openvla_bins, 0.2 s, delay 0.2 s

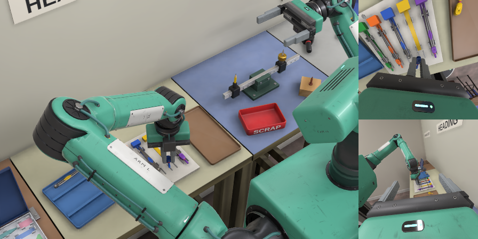R 255 -239 1496, -86 41 -29, -50 -61 62, 110. L -30 105 1529, 0 69 72, 99 -8 7, 12. Camera 2043, 0 -68 -73

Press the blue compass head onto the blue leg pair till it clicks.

128 128 128 128 128 128 255 125 137 127 128 108 107 0
